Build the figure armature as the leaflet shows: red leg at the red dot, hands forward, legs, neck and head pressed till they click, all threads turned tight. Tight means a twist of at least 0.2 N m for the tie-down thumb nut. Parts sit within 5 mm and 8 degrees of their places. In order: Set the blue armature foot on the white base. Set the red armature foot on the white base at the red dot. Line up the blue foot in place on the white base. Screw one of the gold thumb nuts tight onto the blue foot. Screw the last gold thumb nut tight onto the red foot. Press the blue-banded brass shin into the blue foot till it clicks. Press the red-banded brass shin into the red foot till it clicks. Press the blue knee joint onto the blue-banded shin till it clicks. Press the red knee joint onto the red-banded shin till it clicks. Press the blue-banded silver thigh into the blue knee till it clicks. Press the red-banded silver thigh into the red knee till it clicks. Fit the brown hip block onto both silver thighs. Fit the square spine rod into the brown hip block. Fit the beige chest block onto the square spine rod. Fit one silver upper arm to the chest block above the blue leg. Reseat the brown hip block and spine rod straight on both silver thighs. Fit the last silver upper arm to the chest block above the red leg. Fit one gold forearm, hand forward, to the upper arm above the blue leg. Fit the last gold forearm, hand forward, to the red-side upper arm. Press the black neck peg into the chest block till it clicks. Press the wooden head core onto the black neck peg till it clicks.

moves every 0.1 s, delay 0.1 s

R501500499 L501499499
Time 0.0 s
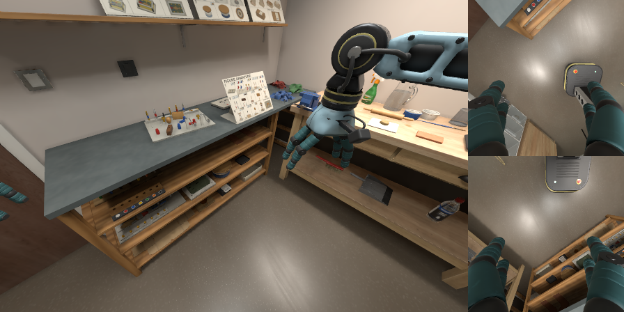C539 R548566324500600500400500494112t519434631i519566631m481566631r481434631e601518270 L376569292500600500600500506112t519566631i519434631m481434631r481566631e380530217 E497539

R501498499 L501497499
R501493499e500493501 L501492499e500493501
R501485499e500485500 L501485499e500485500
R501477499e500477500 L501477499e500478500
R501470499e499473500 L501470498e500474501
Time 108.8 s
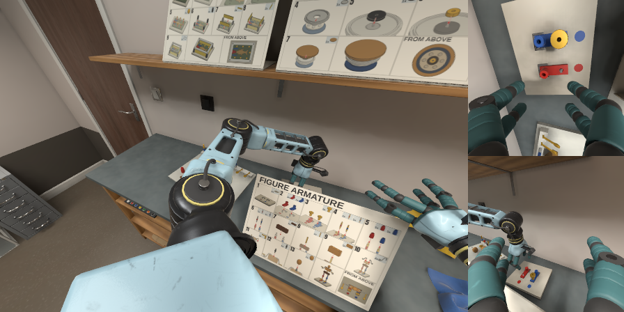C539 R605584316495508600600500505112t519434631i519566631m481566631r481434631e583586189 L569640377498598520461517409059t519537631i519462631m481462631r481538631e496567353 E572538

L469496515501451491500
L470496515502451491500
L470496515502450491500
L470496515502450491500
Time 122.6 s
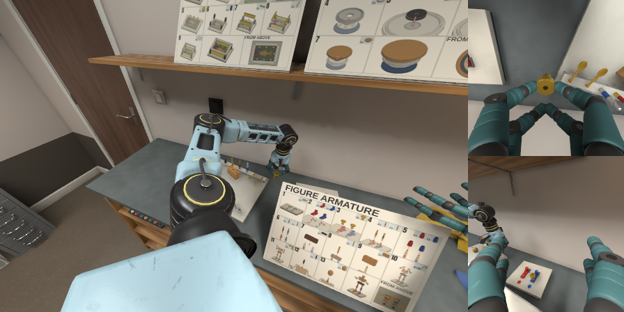C539 R627584312490508599599501510112t519434631i519566631m481566631r481434631e580582200 L553637387504599516404500527019t519517630i519482631m481495630r481505630e480564354 E572538

L562504465501516499500
L561506465501515499500
L557508467501514499500
L552512470501513499500
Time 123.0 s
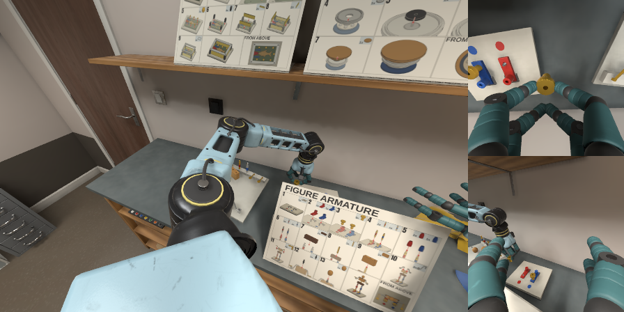C539 R626584312490508599599501510112t519434631i519566631m481566631r481434631e580582200 L575639376508598516410500545019t519517630i519482631m481495630r481505630e497567353 E572538

L542515476501511499500t500479491i500536479
L528517483501507499500
L515514490501504499500
hold
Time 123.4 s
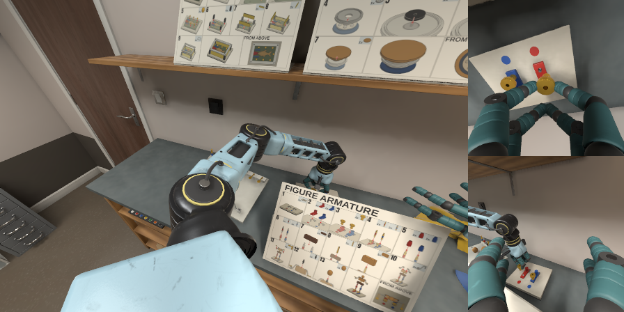C538 R626585312490508599599501510112t519434631i519566631m481566631r481434631e580582200 L591644368510598515417500556019t519517630i519482631m481495630r481505630e511570348 E572538

hold
hold
hold
hold
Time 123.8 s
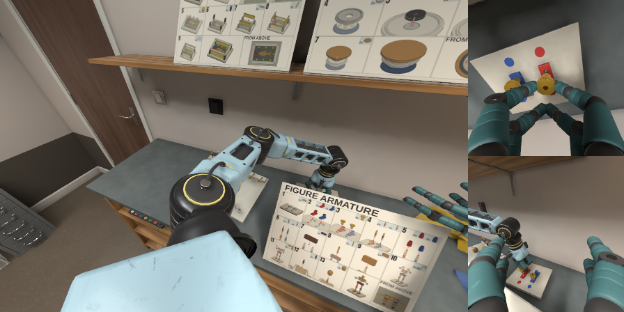C539 R626584312490508599599501510112t519434631i519566631m481566631r481434631e580582200 L593646367511598516418500557019t519517630i519482631m481495630r481505630e513571347 E572538

hold
hold
L498499499
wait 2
L499499499
hold
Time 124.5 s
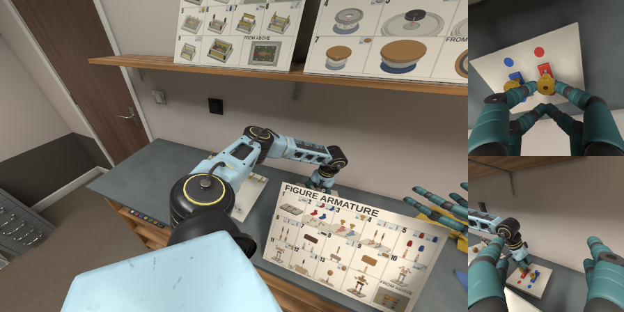C539 R626584312490508599599501510112t519434631i519566631m481566631r481434631e580582200 L592646367511598516418500557019t519517630i519482631m481495630r481505630e513571347 E572538

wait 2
L499499499499500499500
L500500499498500497500
L500502499497500497500
L499503499
L499504499
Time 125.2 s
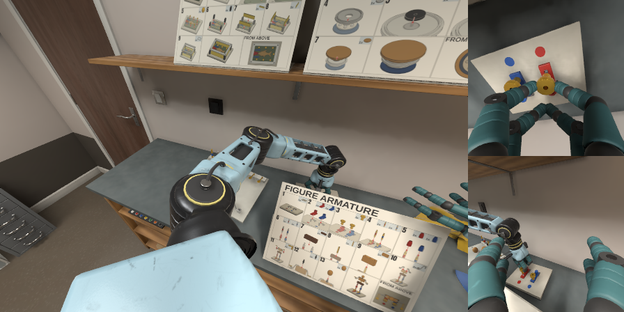C539 R626584312490508599599501510112t519434631i519566631m481566631r481434631e580582200 L593647367513598514418503557019t519517630i519482631m481495630r481505630e512572348 E572538

L499505499
L499506498
L499506498
L499505498
